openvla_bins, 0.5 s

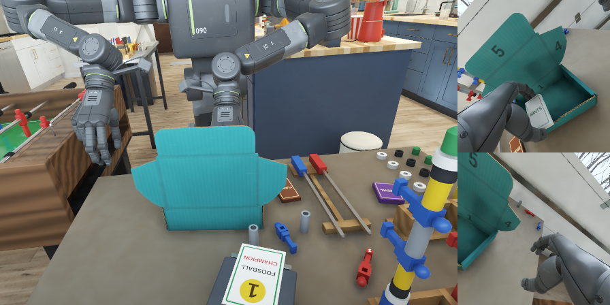R -268 -4 624, 6 88 47, -4 47 -88, 60, tips 14 9 125, 24 84 125, 7 84 125, -10 40 67, -22 39 59. L -15 27 659, 6 88 47, 5 -48 88, 70, tips 14 -4 124, 23 -90 126, 7 -90 125, -10 -43 56, -22 -42 51. Base. Camera 450, -5 -87 -48

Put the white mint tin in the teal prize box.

128 128 128 128 128 128 160 128 128 128 128 128 128 128 128 128 128 128 128 128 128 128 74 160 119 128 126 128 148 128 128 128 128 128 128 128 128 128 128 128 128 128 128 128 128 128 128
